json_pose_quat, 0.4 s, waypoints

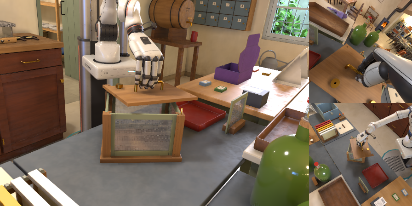R 694 -58 968, -1 1 -100, 99 11 -1, 0, tips 22 55 176, 30 76 178, 6 72 177, -18 74 172, -40 73 155. Base. Camera 1535 -537 1282, -79 48 -38, 49 87 8
{"arm": {"position": [0.694, -0.058, 0.968], "rotation": [0.005, -0.665, -0.747, 0.000], "gripper": 0.000, "thumb": [0.022, 0.055, 0.176], "index": [0.030, 0.076, 0.178], "middle": [0.006, 0.072, 0.177], "ring": [-0.018, 0.074, 0.172], "little": [-0.040, 0.073, 0.155]}, "base": [0.000, 0.000, 0.000]}

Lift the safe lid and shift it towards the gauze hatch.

{"arm": {"position": [0.695, -0.058, 0.996], "rotation": [0.004, -0.665, -0.747, 0.001], "thumb": [0.023, 0.073, 0.170], "index": [0.029, 0.066, 0.174], "middle": [0.006, 0.068, 0.175], "ring": [-0.017, 0.072, 0.172], "little": [-0.039, 0.073, 0.155]}}
